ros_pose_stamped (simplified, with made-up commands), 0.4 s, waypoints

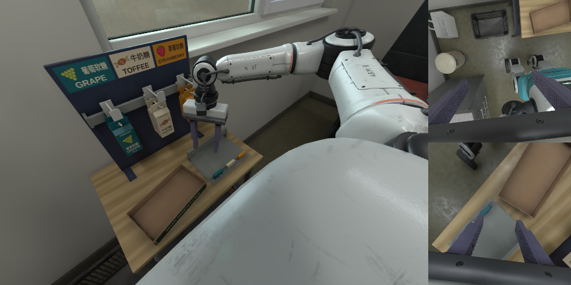R 427 -299 189, -6 10 -99, 84 54 1, 64. L 257 270 626, 0 0 -100, 0 -100 0, 128. Base. Head -44 47. Camera 128 -55 620, 50 -47 -73, -69 -72 0
right_pose: {position: {x: 0.4274, y: -0.2989, z: 0.1890}, orientation: {x: -0.478, y: -0.876, z: -0.031, w: 0.051}}
right_gripper: {position: 0.0640}
left_pose: {position: {x: 0.2568, y: 0.2697, z: 0.6258}, orientation: {x: 1.000, y: 0.001, z: 0.000, w: 0.000}}
left_gripper: {position: 0.1280}
base: {forward: 0.0000, left: 0.0000, turn_left: 0.000}
head: {pan: -0.760, tilt: 0.816}

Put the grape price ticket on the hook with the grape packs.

right_pose: {position: {x: 0.3981, y: -0.3210, z: 0.1450}, orientation: {x: -0.121, y: -0.991, z: -0.008, w: 0.056}}
right_gripper: {position: 0.0610}
left_pose: {position: {x: 0.2577, y: 0.2696, z: 0.6258}, orientation: {x: 1.000, y: 0.001, z: 0.000, w: 0.000}}
